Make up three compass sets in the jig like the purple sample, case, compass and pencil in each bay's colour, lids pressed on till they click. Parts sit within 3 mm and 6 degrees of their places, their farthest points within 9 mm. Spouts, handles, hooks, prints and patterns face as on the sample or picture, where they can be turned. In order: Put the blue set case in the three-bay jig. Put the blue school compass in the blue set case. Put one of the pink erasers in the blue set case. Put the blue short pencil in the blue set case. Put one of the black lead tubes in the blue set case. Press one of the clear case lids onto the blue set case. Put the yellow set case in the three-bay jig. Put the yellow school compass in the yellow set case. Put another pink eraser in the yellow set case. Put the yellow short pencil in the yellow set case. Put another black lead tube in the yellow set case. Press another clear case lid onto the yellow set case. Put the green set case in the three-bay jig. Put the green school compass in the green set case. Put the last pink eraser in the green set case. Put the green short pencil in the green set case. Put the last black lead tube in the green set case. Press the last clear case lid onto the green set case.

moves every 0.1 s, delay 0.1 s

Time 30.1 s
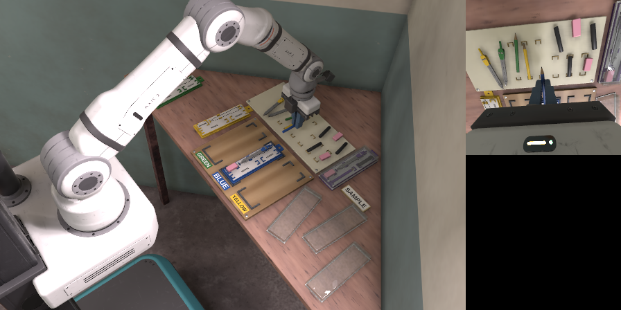C553 R543775482501600500557500418006e488653445

R459499464
R459499464
R459500464
R460502464
R462505466
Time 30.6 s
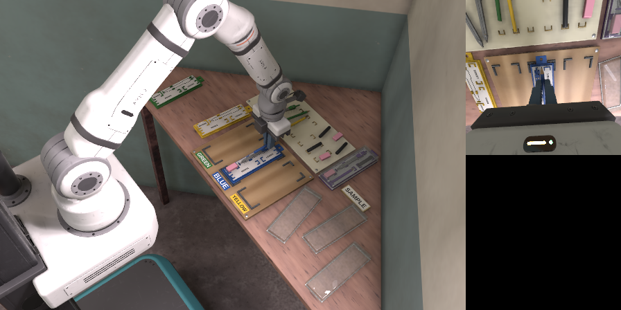C553 R522775463501600500557500418006e481639437

R468508472
R476510479
R485509486
R492507493
R497504497
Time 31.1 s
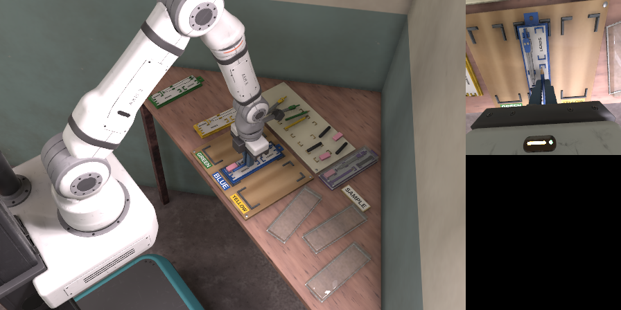C553 R509779451500600500557500418006e479635433

hold
R500500500
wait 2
R500503500
R499507499
R500508499
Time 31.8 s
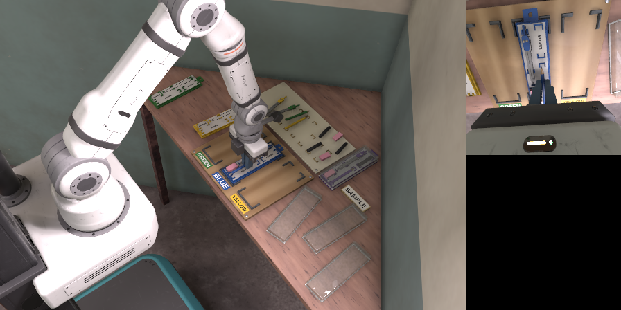C553 R508781451500600500557500418006e479635434

R500506499
R500504500
R500503500
R500502500
hold
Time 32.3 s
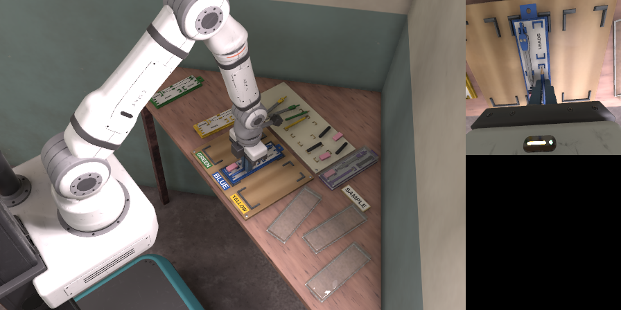C553 R508784451500600500557500418006e481638435

hold
hold
R500500500500500500510
R500500500500500500506
hold
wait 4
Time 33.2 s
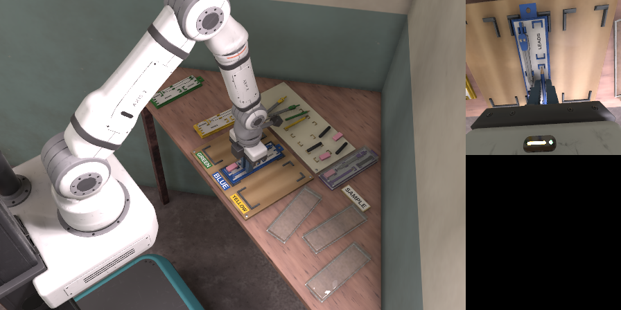C553 R508784450500600500557500418012e481638435

hold
R500497500
R500493500
R501487501
R503483501
R512482505
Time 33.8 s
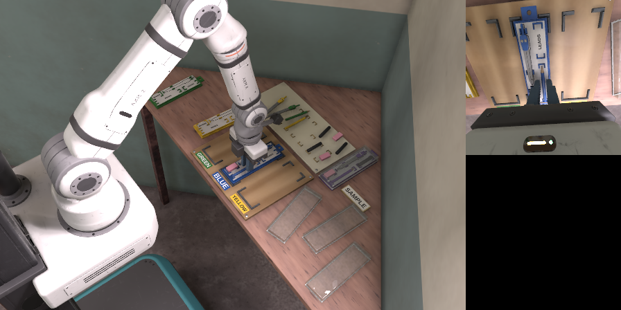C553 R508781451500600500557500418012e480636434

R524485510
R537491516500500500507
R547497520
R553500522
R555500523
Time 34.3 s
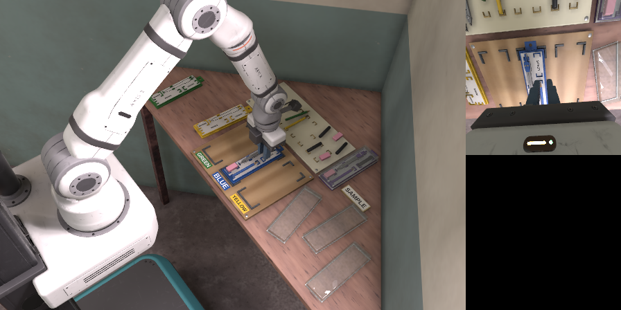C553 R523775457500600500557500418018e481637433

R554502523
R553505523
R549508521
R541511517
R528511512
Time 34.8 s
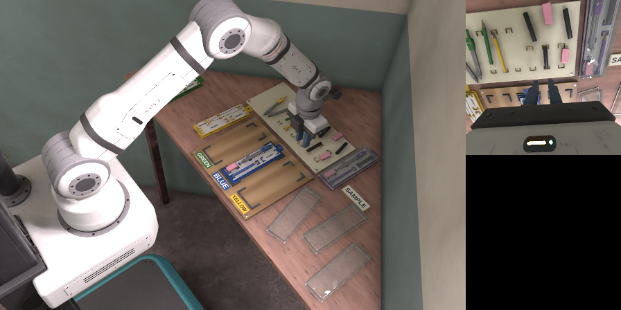C553 R550777469500600499557500418019e492653437

R515509507
R507506503
hold
R501501500
hold
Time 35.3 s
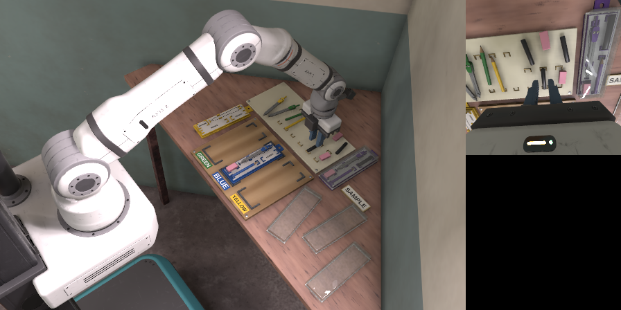C553 R559781472500600500557500418019e497661439

hold
R499504499
R499509498500501500500
R500513499
R500513500
R500511500
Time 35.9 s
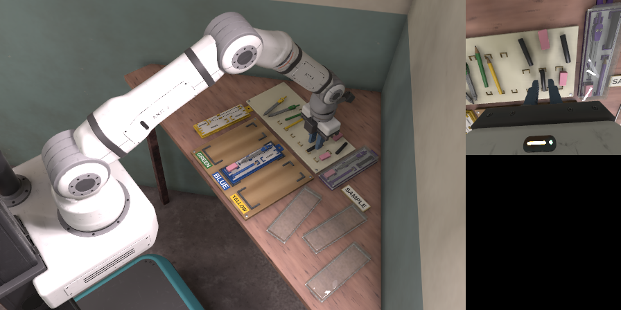C553 R559784472500600500556500417019e498663439

R499507499
hold
hold
hold
R500500500500500500488
hold
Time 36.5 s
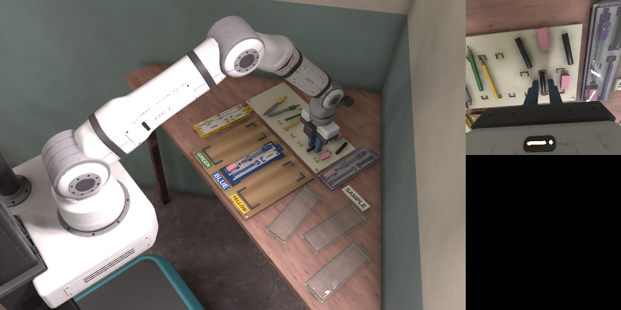C553 R558787472500600500557500417019e498665440

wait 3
R500499500500500500497
hold
hold
R500500500
hold
hold
R500494500
R499486500
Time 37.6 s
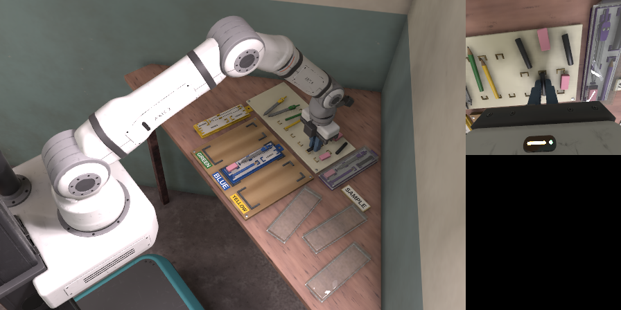C553 R559787472500600500557500417009e498665440

R498478499
R495474498
R486477496
R474482493
R462490490
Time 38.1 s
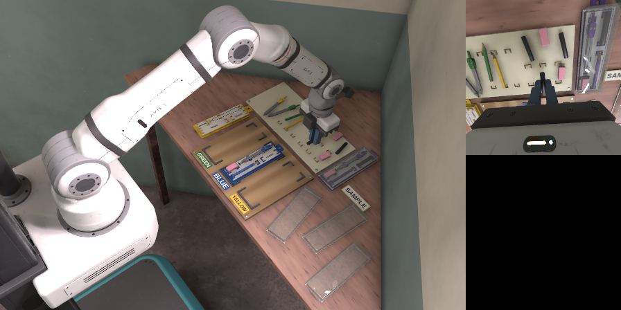C553 R556777471500600500556500417009e495657438

R454496487
R451502486
R454505487
R462508489500499501500
R471510491
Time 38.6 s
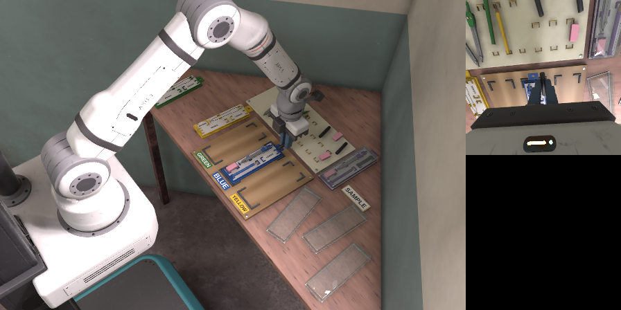C553 R534776465501600500556500417009e485643436

R482509495
R490507497500500500500
hold
hold
R500500500
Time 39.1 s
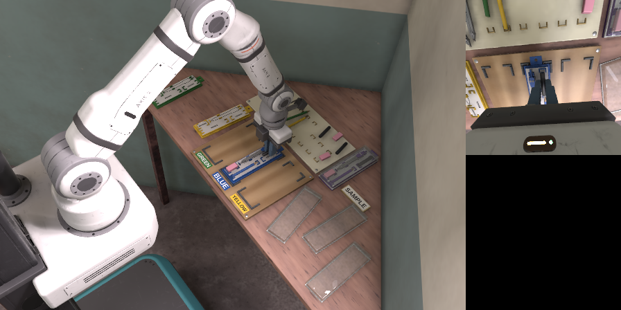C553 R525780462500600500557500418009e484642437

hold
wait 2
R500503500
R499506499
R499507499
R500506500
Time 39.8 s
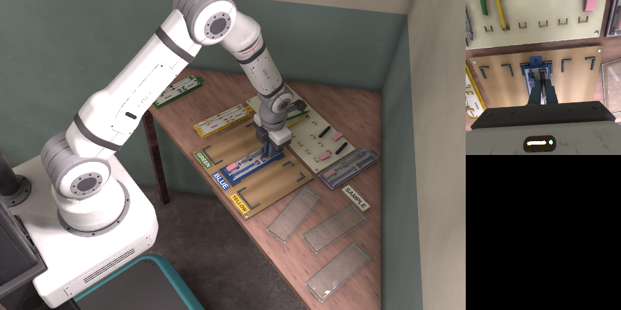C553 R524782462500600500557500418009e484643437

R500505500
R500504500
hold
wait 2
R500499500500500500505
hold
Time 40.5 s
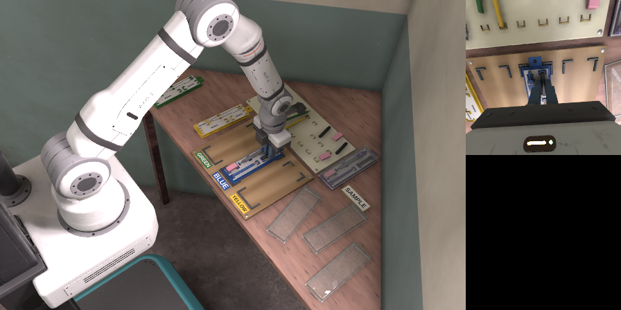C553 R525784462500600500557500418009e485644438

hold
hold
R500498500
R500494500
R500488498
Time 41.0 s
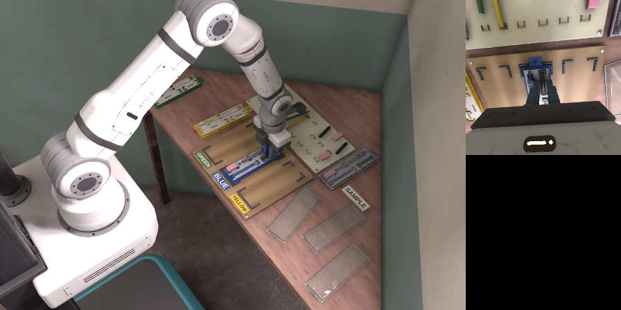C553 R525783462500600500557500418014e485644438

R500483496
R502482488500498500500
R504485475500496500500
R507490461500494500540
R509495450500493500540
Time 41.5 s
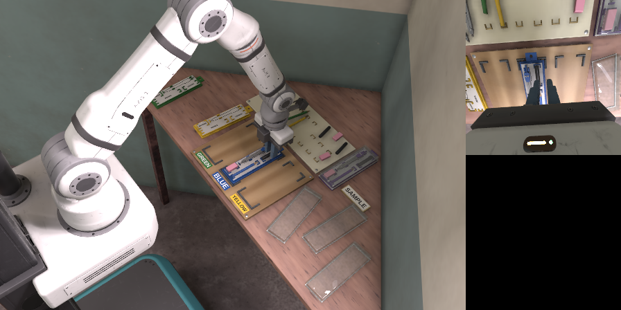C553 R525776457500600500560500420014e483638433

R509499445500492500540
R510500443500492500540
R511501444500492500539
R510504444500492500500
R509507450499492500500
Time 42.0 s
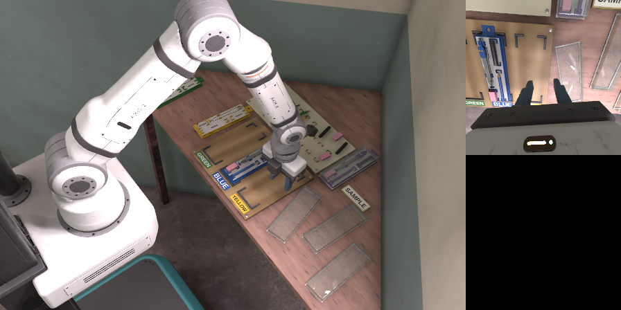C553 R531775429500600501570500429046e487635416

R507509459499494500500
R505509471499495500500
R503508483
R502505493
R500502498
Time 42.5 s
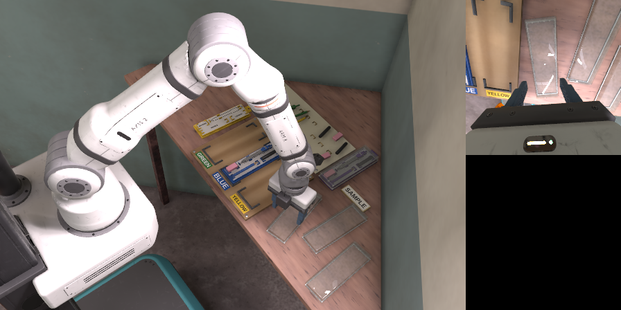C553 R534779410500600500577500436067e492638405

hold
hold
hold
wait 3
R504500504
R508501508
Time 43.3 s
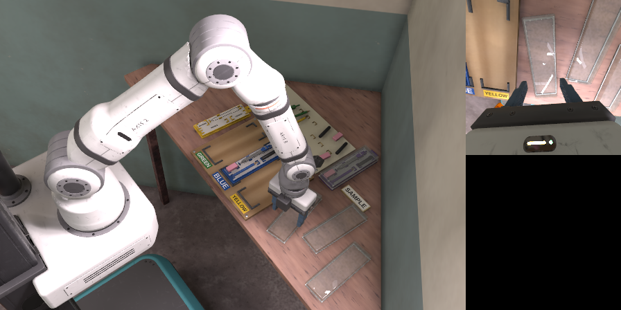C553 R534780409500600500577500436067e492638405

R512505513500499500500
R513510515
R510514512
R506516506
R502513501
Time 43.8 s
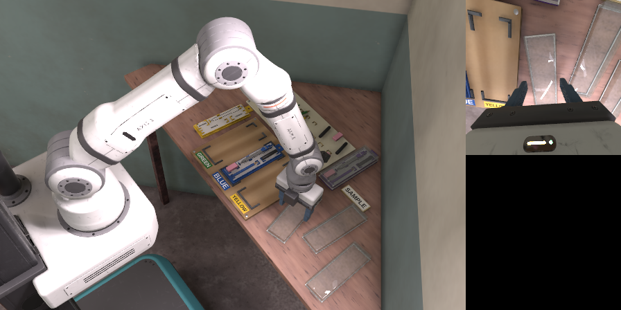C553 R539783415500600500577500437067e496643408

R500508500
R500503500
hold
hold
R499500500500500500482
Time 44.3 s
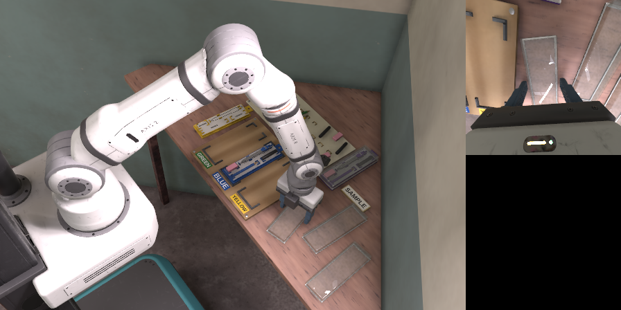C553 R540787415500600500577500437067e498646409

hold
hold
hold
hold
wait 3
R500493500
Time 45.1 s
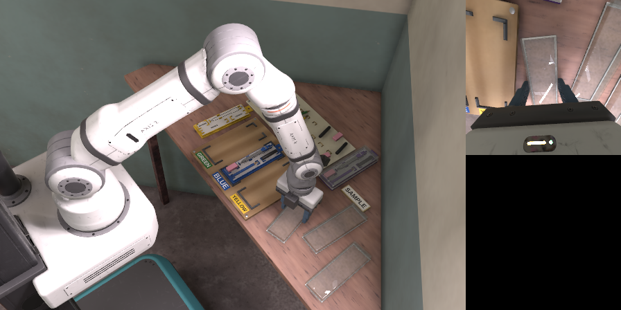C553 R540787415500600500577500437057e498646409

R500486500
R499478502
R497475505500501500500
R491476514500503500500
R484482524500505500500
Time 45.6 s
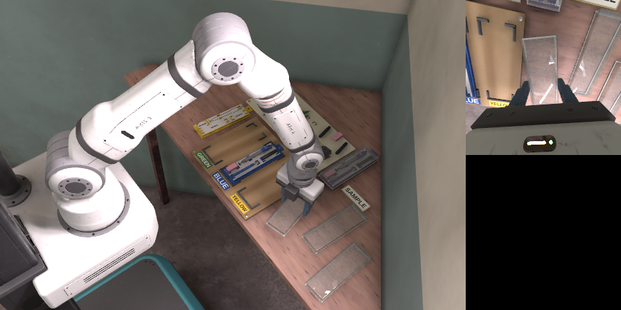C553 R539778417500600500577500436057e494641409

R476490535500507500500
R472496543500508500500
R470500546500508500500
R470500546501508501500
R470502544501509501500
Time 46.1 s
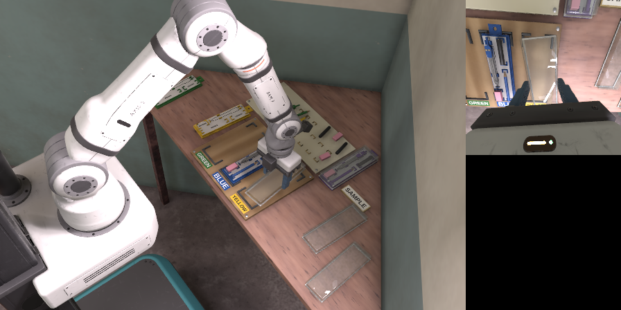C553 R526775437500600499568499426057e485635420

R472503542500508500500
R476506536500507500500
R481507528501505500500
R488507517501503500500
R494505509500502500500
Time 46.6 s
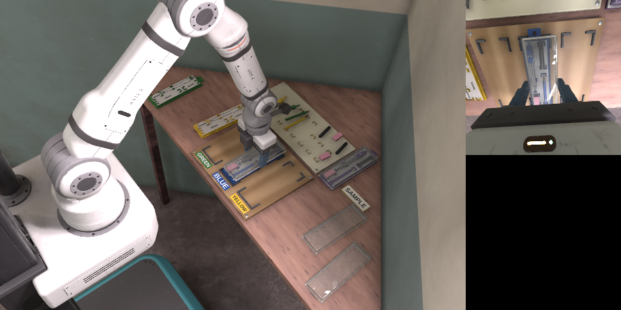C553 R513778456500600500558500419057e479635434

hold
hold
hold
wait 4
R500504500
R499508500
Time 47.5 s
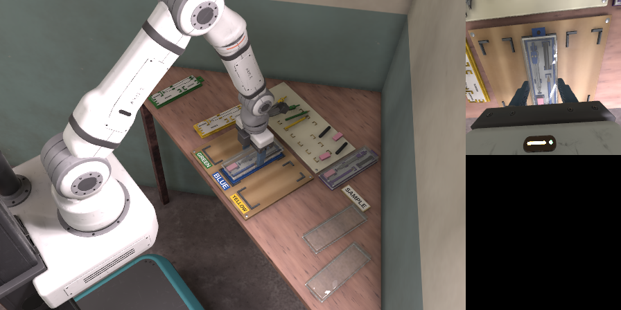C553 R512779457500600500557500418057e479636436

R499509500
R500507500
R500505500
R500504500
R500504500
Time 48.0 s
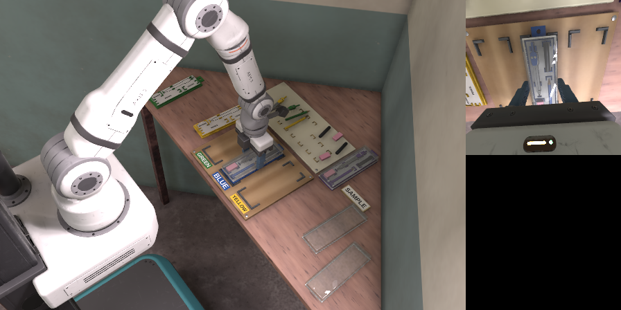C553 R512782457500600500557500418057e481639437

R500503500
hold
hold
R500503500
R500505499
R500507499
